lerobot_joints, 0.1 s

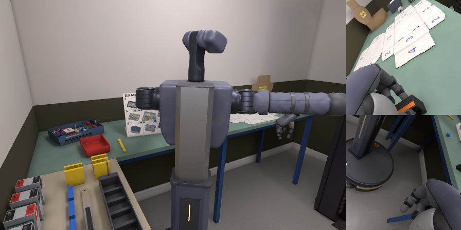R joints 73 105 -84 102 121 -86 -106, 286 -508 90, 3 -12 -99, -15 98 -12, 18, tips 15 24 124, 15 70 125, 7 44 73, -10 40 66, -21 39 60. L joints 79 -2 -92 45 81 -33 3, 699 -130 42, 13 -13 -98, -69 70 -19, 6, tips 15 -31 124, 16 -62 125, 7 -44 72, -10 -40 64, -21 -39 58. Torso joints 693. Base. Camera -823 -13 547, 94 12 -31, 13 -99 1
{"right_j1.pos": 73.2, "right_j2.pos": 104.8, "right_j3.pos": -83.9, "right_j4.pos": 102.0, "right_j5.pos": 121.4, "right_j6.pos": -85.9, "right_j7.pos": -105.7, "right_grip.pos": 19, "right_thumb_x.pos": 15.5, "right_thumb_y.pos": 23.7, "right_thumb_z.pos": 124.1, "right_index_x.pos": 14.9, "right_index_y.pos": 70.0, "right_index_z.pos": 125.3, "right_middle_x.pos": 6.6, "right_middle_y.pos": 43.7, "right_middle_z.pos": 73.5, "right_ring_x.pos": -9.7, "right_ring_y.pos": 39.9, "right_ring_z.pos": 66.2, "right_little_x.pos": -21.0, "right_little_y.pos": 39.4, "right_little_z.pos": 59.9, "left_j1.pos": 78.5, "left_j2.pos": -2.1, "left_j3.pos": -92.3, "left_j4.pos": 44.8, "left_j5.pos": 80.7, "left_j6.pos": -32.8, "left_j7.pos": 3.4, "left_grip.pos": 7, "left_thumb_x.pos": 15.2, "left_thumb_y.pos": -31.5, "left_thumb_z.pos": 124.4, "left_index_x.pos": 15.6, "left_index_y.pos": -62.2, "left_index_z.pos": 125.1, "left_middle_x.pos": 6.7, "left_middle_y.pos": -43.7, "left_middle_z.pos": 71.8, "left_ring_x.pos": -9.7, "left_ring_y.pos": -40.2, "left_ring_z.pos": 63.7, "left_little_x.pos": -20.9, "left_little_y.pos": -39.2, "left_little_z.pos": 57.6, "t1.pos": 693.1, "forward.pos": 0.0, "left.pos": 0.0, "turn_left.pos": 0.0}

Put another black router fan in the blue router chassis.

{"right_j1.pos": 73.1, "right_j2.pos": 104.8, "right_j3.pos": -84.0, "right_j4.pos": 102.0, "right_j5.pos": 121.4, "right_j6.pos": -85.8, "right_j7.pos": -105.7, "right_grip.pos": 19, "right_thumb_x.pos": 15.6, "right_thumb_y.pos": 24.5, "right_thumb_z.pos": 124.1, "right_index_x.pos": 15.2, "right_index_y.pos": 69.1, "right_index_z.pos": 125.3, "right_middle_x.pos": 6.6, "right_middle_y.pos": 44.0, "right_middle_z.pos": 72.9, "right_ring_x.pos": -9.7, "right_ring_y.pos": 39.9, "right_ring_z.pos": 66.1, "right_little_x.pos": -21.7, "right_little_y.pos": 39.5, "right_little_z.pos": 59.4, "left_j1.pos": 80.0, "left_j2.pos": -1.6, "left_j3.pos": -92.9, "left_j4.pos": 46.0, "left_j5.pos": 81.2, "left_j6.pos": -33.5, "left_j7.pos": 4.4, "left_grip.pos": 0, "left_thumb_x.pos": 16.2, "left_thumb_y.pos": -42.4, "left_thumb_z.pos": 121.3, "left_index_x.pos": 17.1, "left_index_y.pos": -53.6, "left_index_z.pos": 122.9, "left_middle_x.pos": 6.7, "left_middle_y.pos": -43.7, "left_middle_z.pos": 68.9, "left_ring_x.pos": -9.7, "left_ring_y.pos": -40.2, "left_ring_z.pos": 60.7, "left_little_x.pos": -20.5, "left_little_y.pos": -39.3, "left_little_z.pos": 56.5, "t1.pos": 693.7, "forward.pos": 0.0, "left.pos": 0.0, "turn_left.pos": 0.0}
